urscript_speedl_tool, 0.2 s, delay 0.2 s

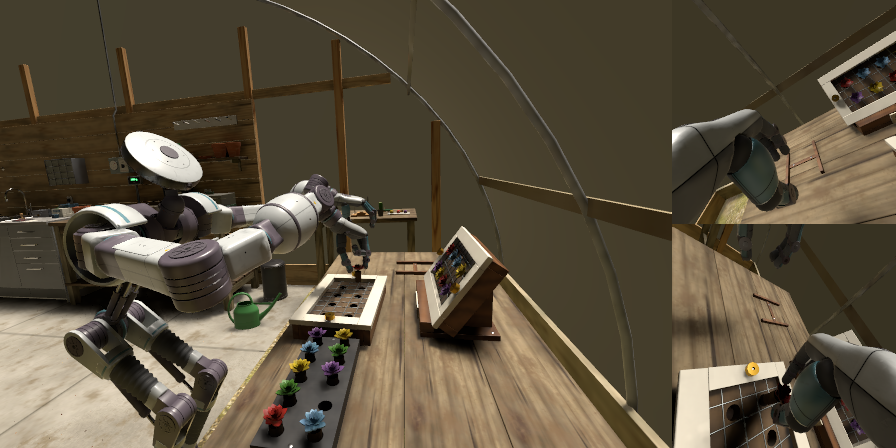R 51 325 1002, 12 97 -21, 87 0 49, 22, tips 22 29 153, 22 88 155, 8 54 86. L 96 249 1266, 34 94 -2, -94 34 4, 50, tips 21 -23 154, 33 -93 154, 9 -93 154. Base. Camera 445, -1 18 98, 100 6 0

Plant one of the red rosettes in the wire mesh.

speedl(in_tool([0.002, -0.001, 0.003, 0.00, 0.00, 0.00]), a=5) # right
rq_move(241) # right
set_thumb([0.000, 0.000, 0.000]) # right
set_index([0.000, 0.000, 0.000]) # right
set_middle([0.000, 0.000, 0.000]) # right
speedl(in_tool([0.000, 0.000, 0.000, 0.00, 0.00, 0.00]), a=5) # left
rq_move(147) # left
set_thumb([0.000, 0.000, 0.000]) # left
set_index([0.000, 0.000, 0.000]) # left
set_middle([0.000, 0.000, 0.000]) # left
set_base([0.000, 0.000, 0.00])
